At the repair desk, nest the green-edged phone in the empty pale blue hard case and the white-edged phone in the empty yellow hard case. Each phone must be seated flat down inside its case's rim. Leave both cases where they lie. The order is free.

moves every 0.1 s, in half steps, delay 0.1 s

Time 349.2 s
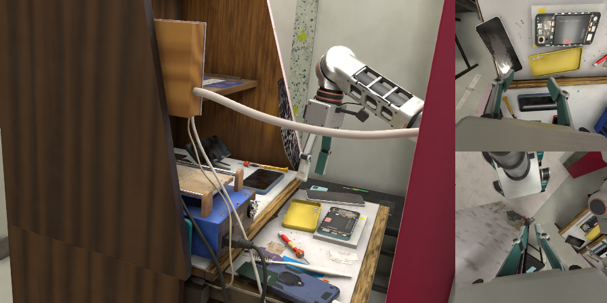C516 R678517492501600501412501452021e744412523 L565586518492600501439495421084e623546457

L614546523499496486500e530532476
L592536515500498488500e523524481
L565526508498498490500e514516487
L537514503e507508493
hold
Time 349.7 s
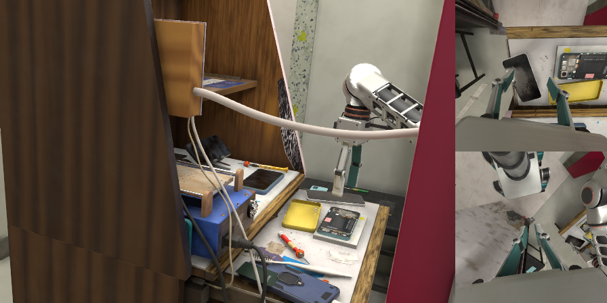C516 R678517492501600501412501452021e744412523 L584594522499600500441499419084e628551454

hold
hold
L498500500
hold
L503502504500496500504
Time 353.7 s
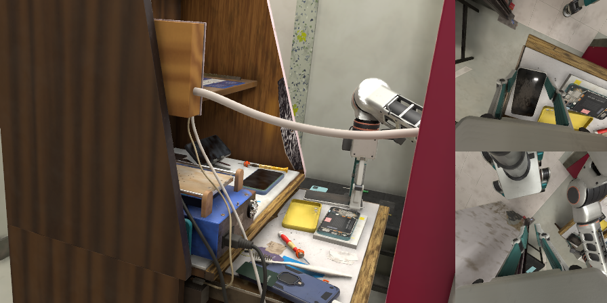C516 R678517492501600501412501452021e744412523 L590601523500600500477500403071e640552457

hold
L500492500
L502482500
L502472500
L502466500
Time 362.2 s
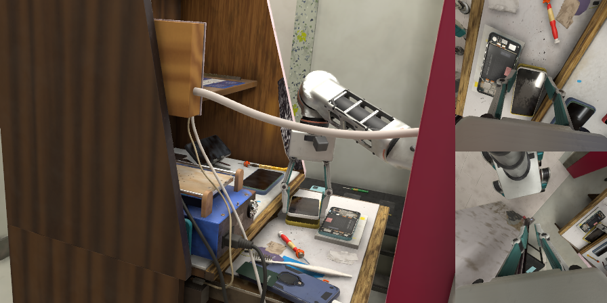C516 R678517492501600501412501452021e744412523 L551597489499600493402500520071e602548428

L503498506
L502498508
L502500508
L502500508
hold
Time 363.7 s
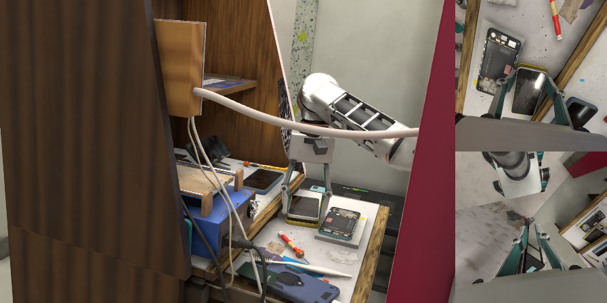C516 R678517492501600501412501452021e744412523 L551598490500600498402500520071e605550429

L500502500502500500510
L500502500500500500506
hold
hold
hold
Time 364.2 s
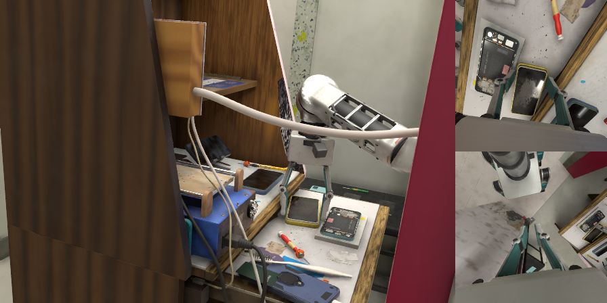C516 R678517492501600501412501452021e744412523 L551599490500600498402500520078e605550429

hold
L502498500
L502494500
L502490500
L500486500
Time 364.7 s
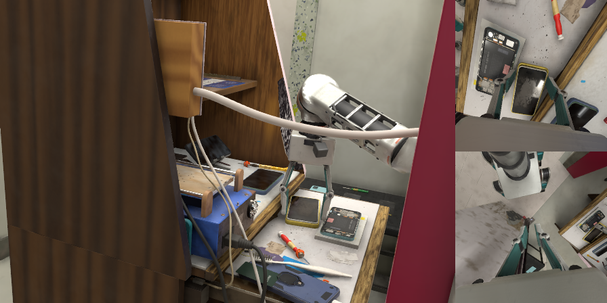C516 R678517492501600501412501452021e744412523 L551598490500600499402500520078e605550429

L498486500
L498488500
hold
hold
hold
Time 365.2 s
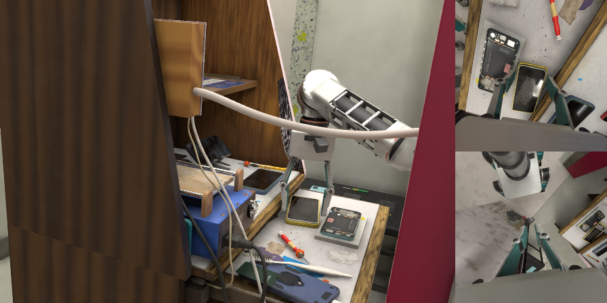C516 R678517492501600501412501452021e744412523 L551596490500600499402500520078e604549428

L505502503500502500460
L512506508502502500460
L516510511502502500460
L516512511502502500460
L514512508
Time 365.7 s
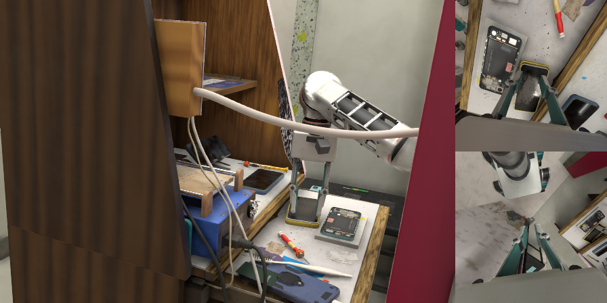C516 R678517492501600501412501452021e744412523 L553597492500600499402500521029e606550429

L511512504
L507512503
L502512502
hold
L500508498
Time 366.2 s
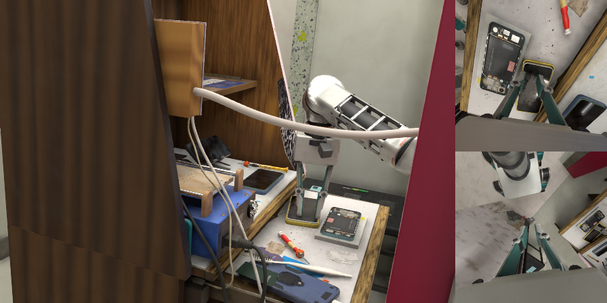C516 R678517491501600501412501452021e744412523 L554599492500600500402500521028e608551430

L493508493500498500500
L483508487
L476508482500496500500
L472508479
L472508479500496500500
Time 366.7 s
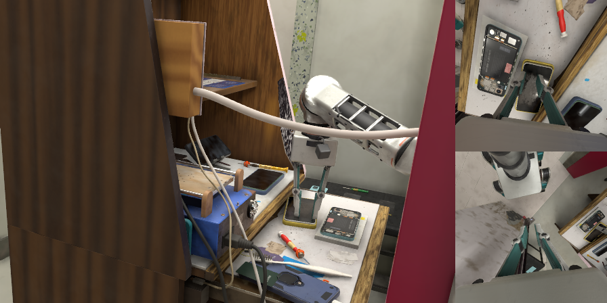C516 R678517492501600501412501452021e744412523 L551599490500600500402500520028e607551429

L471508477
L471508477500496500500e501498504
L471508477e502500508
L472508479498496500500
L474508481
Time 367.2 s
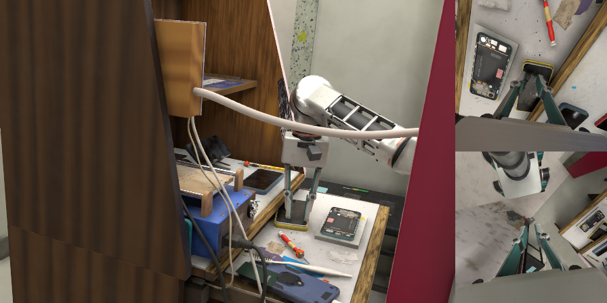C516 R678518492501600501412501452021e744412523 L546599486500600501402500517028e606550430

L481508485
L488506488
L497500493
L499494494
L501492496
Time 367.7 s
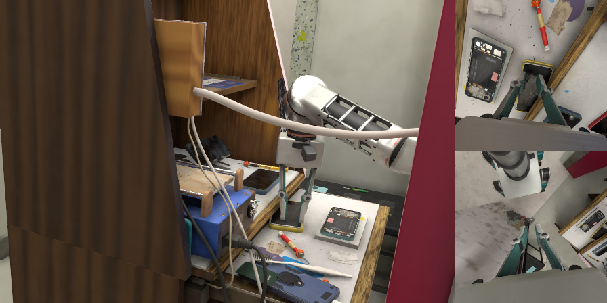C516 R678518492501600501412501452021e744412523 L544599484500600500401500517029e605550429

hold
hold
hold
hold
L511480496500500500506
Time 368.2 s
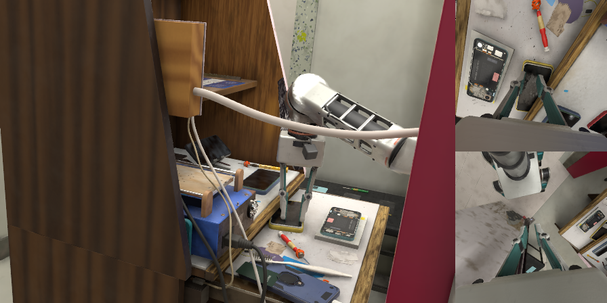C516 R678517492501600501412501452021e744412523 L544598484500600500401500517029e605550429

L524458489500500500525
L541430480
L556414475500500500540
L564408473500500498526
L566412473500500498514e443462413
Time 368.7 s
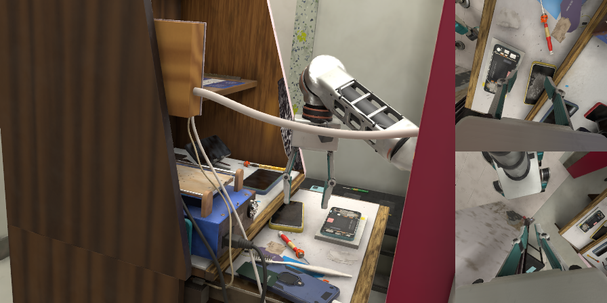C516 R678517492501600501412501452021e744412523 L552584480498600500401498517075e600549417

L556428475e443456425
L543446480e452458442
L528470488e469472467
hold
hold
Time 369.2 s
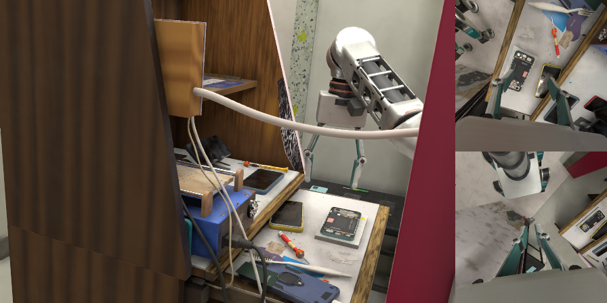C516 R678517492501600501412501452021e744412523 L561573477499600500401499517084e592542406

hold
hold
hold
hold
hold
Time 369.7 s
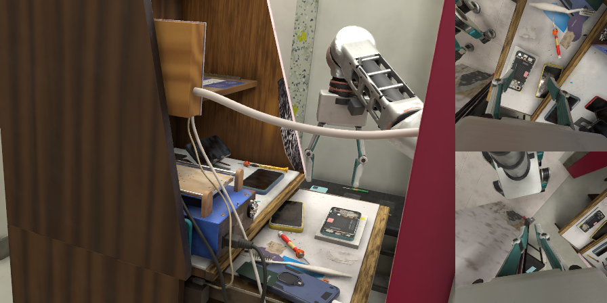C516 R678517492501600501412501452021e744412523 L561573477500600500401500517084e591542406

hold
hold
hold
hold
hold
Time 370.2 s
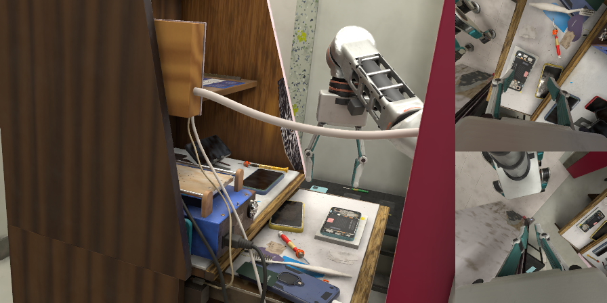C516 R678517492501600501412501452021e744412523 L561573477500600500401500517084e591542406

hold
hold
hold
hold
hold
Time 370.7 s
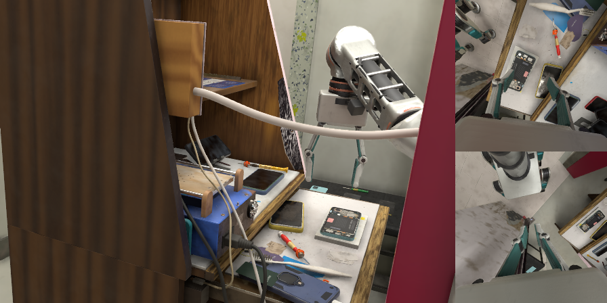C516 R678517492501600501412501452021e744412523 L561573477500600500401500517084e591542406

done
